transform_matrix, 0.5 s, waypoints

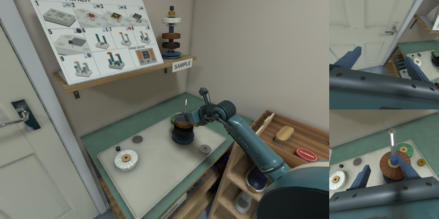R 552 -367 177, 83 12 -55, 15 -99 0, 73. L 354 430 428, 86 -16 -48, -16 -99 5, 110. Base. Head -27 32. Camera 109 -40 552, 76 -38 -53, -45 -89 0
right matrix: 0.545 0.148 0.825 0.552 0.083 -0.989 0.122 -0.367 0.834 0.002 -0.552 0.177; gripper: 0.073
left matrix: 0.478 -0.156 0.864 0.354 -0.027 -0.986 -0.162 0.430 0.878 0.054 -0.476 0.428; gripper: 0.110
base: 0.000 0.000 0.000
head: -0.464 0.563

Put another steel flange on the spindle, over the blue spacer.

right matrix: 0.531 0.290 0.797 0.536 0.162 -0.957 0.241 -0.264 0.832 0.001 -0.555 0.136; gripper: 0.078
left matrix: 0.478 -0.156 0.864 0.355 -0.027 -0.986 -0.162 0.430 0.878 0.054 -0.476 0.428
